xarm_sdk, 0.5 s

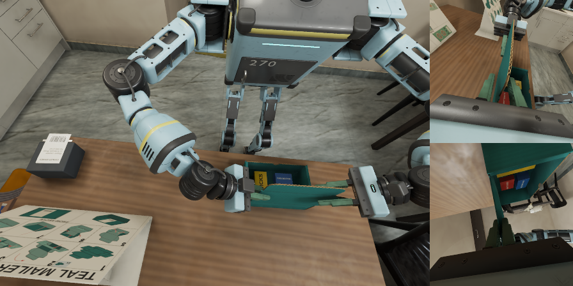R 563 -68 960, -1 86 -51, -100 -1 1, 6. L 568 71 999, 0 -86 -50, -100 0 0, 30. Base. Camera 705 -225 1497, -48 2 -87, -3 100 4
right.set_servo_cartesian([563.3, -68.4, 960.3, 178.5, 59.6, -91.0])
right.set_gripper_position(49)
left.set_servo_cartesian([568.2, 70.9, 998.7, 180.0, -59.8, -90.1])
left.set_gripper_position(228)
base.move(0.0, 0.0, 0.0)

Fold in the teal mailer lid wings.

right.set_servo_cartesian([563.7, -69.0, 960.3, 178.5, 59.7, -91.1])
right.set_gripper_position(2)
left.set_servo_cartesian([579.4, 123.8, 1023.6, 180.1, -59.8, -90.1])
left.set_gripper_position(413)
base.move(-0.2, 0.1, 0.0)
